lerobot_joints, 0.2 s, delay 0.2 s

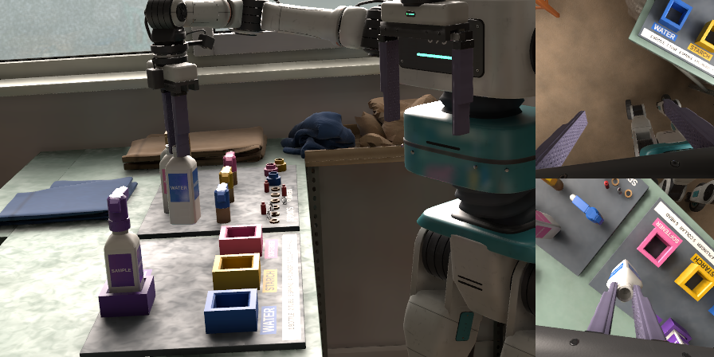R joints 106 63 -98 94 98 -96 35, 466 -374 215, 0 0 -100, 7 100 0, 25. L joints 134 46 -105 113 -55 95 -115, 361 187 333, 0 0 -100, 0 -100 0, 128. Torso joints 393. Base. Camera 1236 1092 610, -53 -80 -27, -82 57 -6
{"right_j1.pos": 106.4, "right_j2.pos": 63.4, "right_j3.pos": -97.9, "right_j4.pos": 94.4, "right_j5.pos": 97.8, "right_j6.pos": -96.4, "right_j7.pos": 34.7, "right_grip.pos": 19, "left_j1.pos": 134.3, "left_j2.pos": 45.6, "left_j3.pos": -104.9, "left_j4.pos": 112.9, "left_j5.pos": -55.4, "left_j6.pos": 94.9, "left_j7.pos": -115.3, "left_grip.pos": 100, "t1.pos": 392.6, "forward.pos": 0.0, "left.pos": 0.0, "turn_left.pos": 0.0}

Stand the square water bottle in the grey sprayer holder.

{"right_j1.pos": 105.9, "right_j2.pos": 49.0, "right_j3.pos": -97.0, "right_j4.pos": 90.5, "right_j5.pos": 100.7, "right_j6.pos": -95.0, "right_j7.pos": 43.0, "right_grip.pos": 15, "left_j1.pos": 134.4, "left_j2.pos": 45.6, "left_j3.pos": -104.8, "left_j4.pos": 112.7, "left_j5.pos": -55.2, "left_j6.pos": 95.1, "left_j7.pos": -115.3, "left_grip.pos": 100, "t1.pos": 391.3, "forward.pos": -0.1, "left.pos": 0.0, "turn_left.pos": 0.0}
